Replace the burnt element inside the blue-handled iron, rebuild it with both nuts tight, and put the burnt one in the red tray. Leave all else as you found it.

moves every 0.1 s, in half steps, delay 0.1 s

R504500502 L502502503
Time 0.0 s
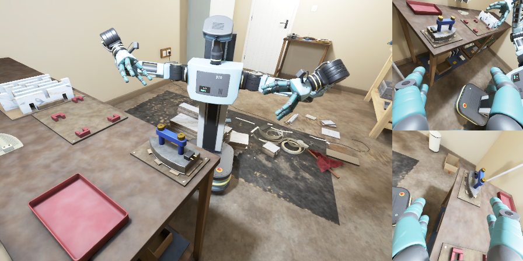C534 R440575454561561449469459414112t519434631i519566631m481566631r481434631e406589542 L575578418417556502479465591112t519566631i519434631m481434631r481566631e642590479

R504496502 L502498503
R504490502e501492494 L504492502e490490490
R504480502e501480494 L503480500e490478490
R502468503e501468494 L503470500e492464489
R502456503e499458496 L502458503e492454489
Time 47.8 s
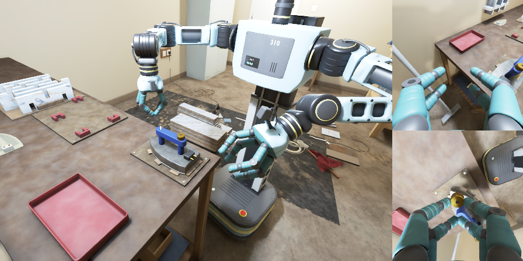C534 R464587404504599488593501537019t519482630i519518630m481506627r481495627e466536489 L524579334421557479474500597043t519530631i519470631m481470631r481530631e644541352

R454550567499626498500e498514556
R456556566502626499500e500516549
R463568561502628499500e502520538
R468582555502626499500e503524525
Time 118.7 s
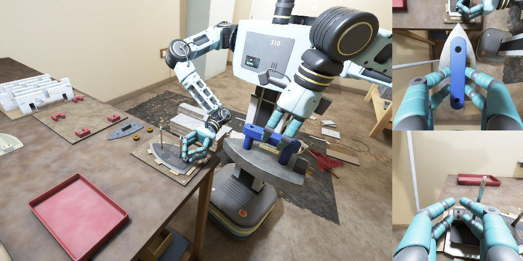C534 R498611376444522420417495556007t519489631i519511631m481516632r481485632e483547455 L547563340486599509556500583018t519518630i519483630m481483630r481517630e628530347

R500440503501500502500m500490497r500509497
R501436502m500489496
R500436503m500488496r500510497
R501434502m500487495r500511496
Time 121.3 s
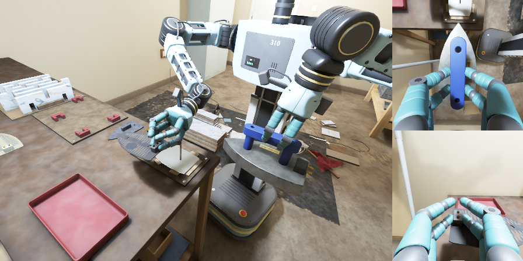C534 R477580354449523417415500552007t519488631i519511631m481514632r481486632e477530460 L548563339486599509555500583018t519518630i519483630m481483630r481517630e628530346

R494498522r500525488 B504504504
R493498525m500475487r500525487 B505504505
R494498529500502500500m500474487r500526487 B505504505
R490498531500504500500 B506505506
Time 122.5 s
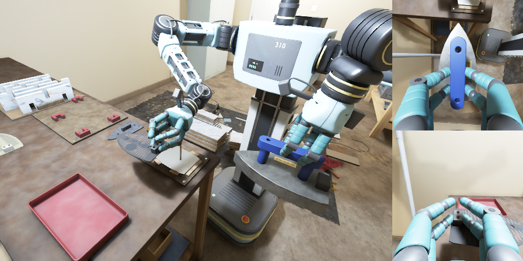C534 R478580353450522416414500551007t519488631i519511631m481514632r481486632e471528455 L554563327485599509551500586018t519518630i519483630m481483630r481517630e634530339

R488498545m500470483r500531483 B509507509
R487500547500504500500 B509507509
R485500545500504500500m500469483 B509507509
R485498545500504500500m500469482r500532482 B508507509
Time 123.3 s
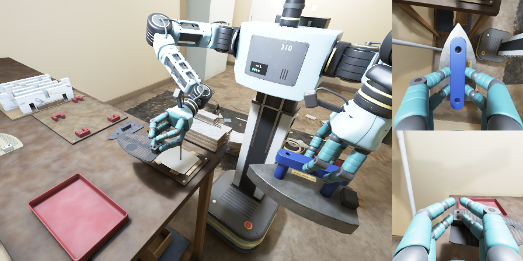C534 R478579353450522416414500551007t519488631i519511631m481514632r481486632e466527451 L561563317485599508546500589018t519518630i519483630m481483630r481517630e641530332

R488500535500504500500m500467480r500534480 B507506507
R490500534 B506506507
R492498530500504500500m500466479r500535479 B506505506
R492498530 B505504505
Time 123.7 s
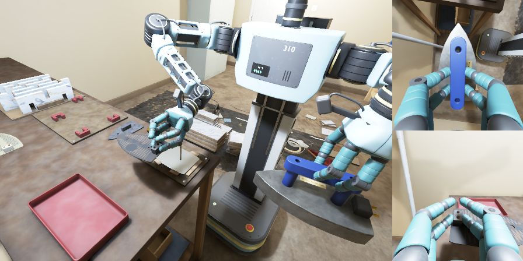C534 R478580352450522416414500551007t519488631i519511631m481514632r481486632e464527449 L564563313485599508544500590018t519518630i519483630m481483630r481517630e643530330

R493498527m500465479 B505503505
R493498525500502500500m500465478r500536478 B504503504
R494498519 B503503504
R496498515m500464477r500537477 B502502502
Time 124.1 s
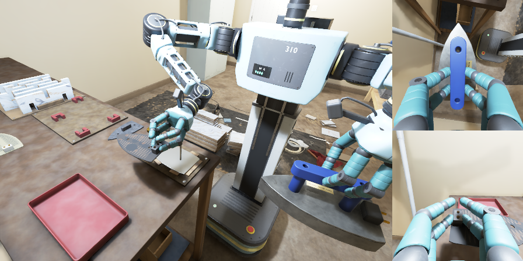C534 R478580352450523416414500551007t519488631i519511631m481514632r481486632e463527448 L566563309484599507543500590018t519518630i519483630m481483630r481517630e645530328

R498498511 B502502502
hold
R499500506m500463476
hold
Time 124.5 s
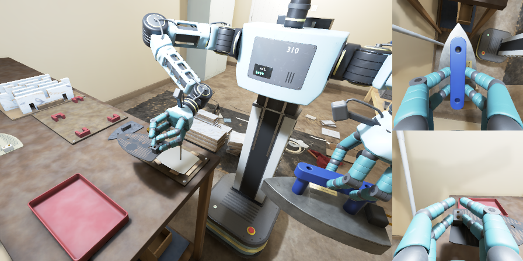C534 R478579352450523416414500551007t519488631i519511631m481514632r481486632e463527448 L567563308484599507542500591018t519518630i519483630m481483630r481517630e646530327

Rr500537476
Rm500462475
hold
hold
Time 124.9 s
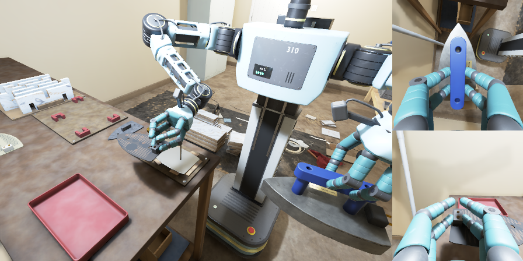C534 R478580353450522416414500551007t519488631i519511631m481514632r481486632e463527448 L567563308484599507542500591018t519518630i519483630m481483630r481517630e646530327

R486502488503500498500
R469504470507498495500
R444510446511498495500
R427514429516498491500
R416518417519496492500
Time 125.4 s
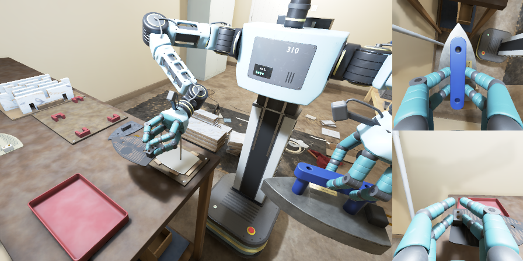C534 R473581348451526417414500551007t519488631i519511631m481514632r481486632e463526448 L567563308484599507542500591018t519518630i519483630m481483630r481517630e646530327

R414522414519496489500
R416530417517496490500
R417538419517496490500
R420546422517496490500
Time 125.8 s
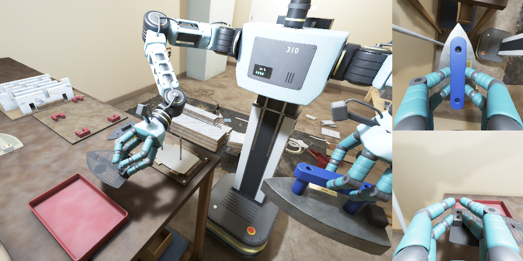C534 R459586333455538419413500549007t519488631i519511631m481514632r481486632e465525441 L567563308484599507542500591018t519518630i519483630m481483630r481517630e646530327

R425552426517498490500
R442560443513498493500
R463566462509498496500
R481562484
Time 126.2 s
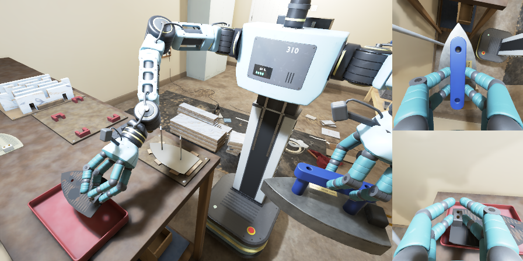C534 R446595320458548423412500548007t519488631i519511631m481514632r481486632e471528428 L567563308484599507542500591018t519518630i519483630m481483630r481517630e646530327

R492550496502500499500
R497530502
R501514504
hold
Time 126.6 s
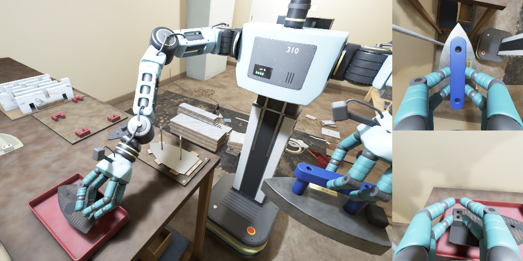C534 R443604317459550424412500547007t519488631i519511631m481514632r481486632e473535424 L567563308484599507542500591018t519518630i519483630m481483630r481517630e646530327

hold
hold
R498508504t500504500i500495500m500477489r500522489
R496518505m500492497r500508497
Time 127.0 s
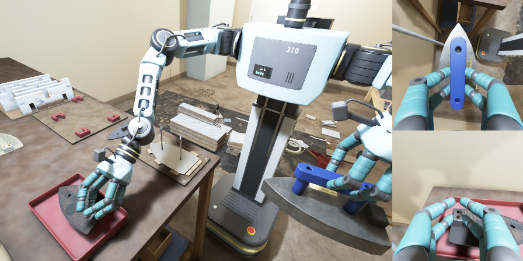C534 R443605317459550424412500547007t519489631i519511631m481514632r481486632e473536424 L567563308484599507542500591018t519518630i519483630m481483630r481517630e646530327

R496526505t500504501i500494500m500496499r500504499
R499530506t500504501i500496500m500497499r500503499
R501530504t500502499i500495498m500492497r500508497
R501528504t500511494i500482490m500477490r500522490
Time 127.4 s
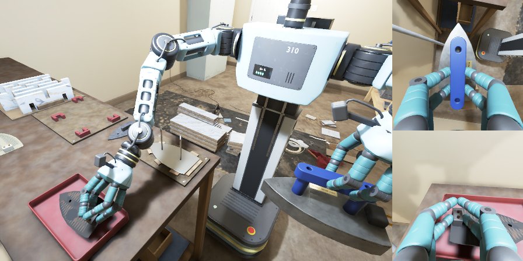C534 R443609318459550424412500547000t519493632i519507632m481516633r481485632e474539424 L567563308484599507542500591018t519518630i519483630m481483630r481517630e646530327

R501524504t500505496i500489494m500485494r500515494
R501524504t500501499i500497498m500492497r500508497
R501520504
R500516503t500501499
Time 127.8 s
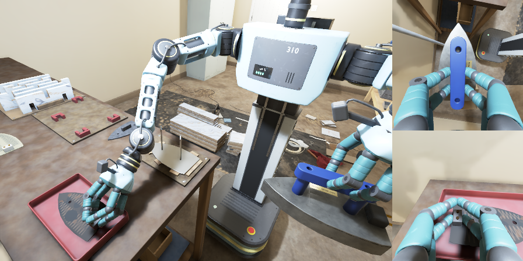C534 R443614318459550424412500547000t519493630i519505631m481514632r481485632e475543423 L567563308484599507542500591018t519518630i519483630m481483630r481517630e646530327

R500508503
hold
hold
hold
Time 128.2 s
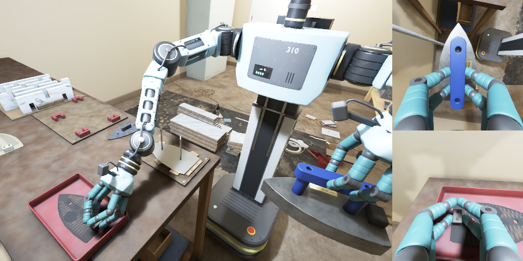C534 R443616318459550424412500547000t519492630i519505630m481514632r481485632e475545423 L567563308484599507542500591018t519518630i519483630m481483630r481517630e646530327

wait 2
Rt500498500i500501500m500495498r500505498
Rt500492501i500509501m500501499r500500499 Li500549453m500549451r500451455
Rt500489501i500514501m500505499r500496499
Rt500490501m500505499r500496499
Ri500508500m500505499r500496499
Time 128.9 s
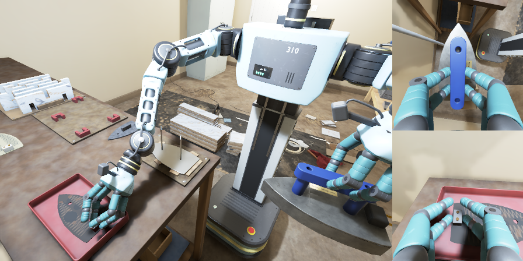C534 R443616318459550424412500547011t519485631i519512631m481516631r481483632e475545423 L567563308484599507542500591018t519518630i519483630m481483630r481517630e646530327

Rt500498500m500502500r500498500
hold
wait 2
R502486503t500498500i500502500m500502500r500498500
R502472506
